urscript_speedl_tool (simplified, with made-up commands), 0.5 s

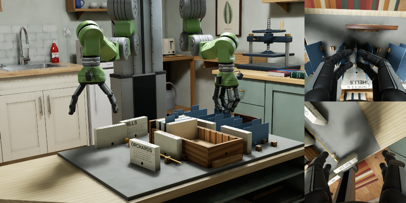R -208 279 1346, 0 100 0, -100 0 -4, 126, tips 18 -74 146, 18 74 146, -18 74 146, -18 -75 146. L 285 335 1559, 0 100 0, 57 0 -82, 11, tips 18 13 146, 18 -14 146, -18 -13 146, -18 13 146. Base. Camera 446, -1 19 98, 100 3 0

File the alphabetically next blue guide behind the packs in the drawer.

right: speedl(in_tool([0.000, 0.000, 0.000, 0.00, 0.00, 0.00]), a=5)
right: rq_move(0)
right: set_thumb([0.000, 0.000, 0.000])
right: set_index([0.000, 0.000, 0.000])
right: set_middle([0.000, 0.000, 0.000])
right: set_ring([0.000, 0.000, 0.000])
left: speedl(in_tool([0.000, 0.001, 0.002, 0.00, 0.00, 0.00]), a=5)
left: rq_move(255)
left: set_thumb([0.000, -0.018, -0.005])
left: set_index([0.000, 0.023, -0.007])
left: set_middle([0.000, 0.019, -0.006])
left: set_ring([0.000, -0.022, -0.006])
set_base([0.000, 0.000, 0.000])
